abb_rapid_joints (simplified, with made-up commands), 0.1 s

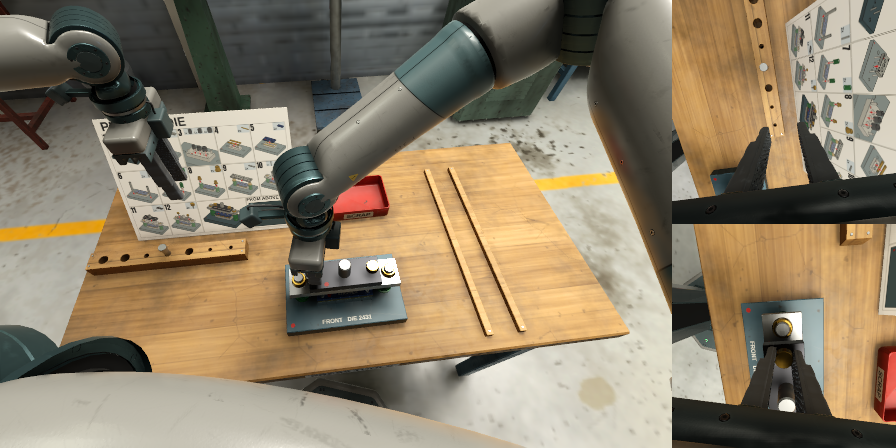R joints 105 -7 -118 117 -90 56 -155, 366 105 142, 0 0 -100, 99 11 0, 22. L joints 111 73 -113 127 92 -84 -20, 451 400 237, 0 0 -100, 95 31 0, 38. Torso joints 857. Base. Head 12 56. Camera 125 18 690, 55 11 -83, 20 -98 0
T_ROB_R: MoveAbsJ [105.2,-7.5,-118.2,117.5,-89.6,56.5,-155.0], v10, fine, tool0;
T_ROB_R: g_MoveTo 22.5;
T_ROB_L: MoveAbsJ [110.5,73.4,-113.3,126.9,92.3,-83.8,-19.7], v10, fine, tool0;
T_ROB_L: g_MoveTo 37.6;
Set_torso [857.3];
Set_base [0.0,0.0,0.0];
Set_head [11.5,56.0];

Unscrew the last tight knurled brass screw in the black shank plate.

T_ROB_R: MoveAbsJ [105.2,-7.5,-118.2,117.4,-89.5,56.5,-155.4], v10, fine, tool0;
T_ROB_R: g_MoveTo 0.5;
Set_base [-0.1,0.0,0.0];
